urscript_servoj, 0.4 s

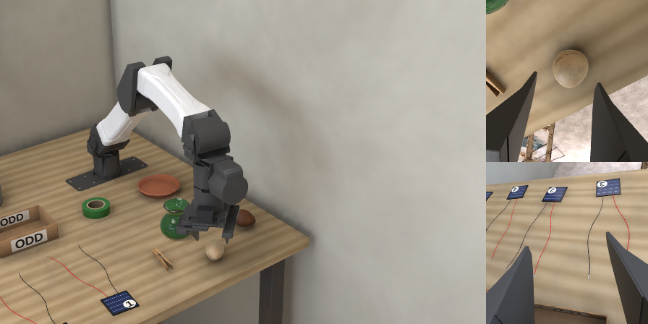R joints -64 -38 165 38 22 111, 273 -341 121, 87 32 -37, 32 -95 -7, 75. L joints 7 46 55 76 89 -42, 498 274 50, 3 -2 -100, 75 66 1, 58. Camera 1570 -593 962, -66 58 -47, 66 75 1
servoj([-1.1129, -0.6617, 2.8740, 0.6695, 0.3910, 1.9302]) # right
rq_move(0) # right
servoj([0.1194, 0.8091, 0.9671, 1.3350, 1.5562, -0.7284]) # left
rq_move(58) # left

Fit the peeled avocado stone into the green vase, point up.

servoj([0.1194, 0.8302, 1.0264, 1.2788, 1.5658, -0.7035]) # left
rq_move(85) # left
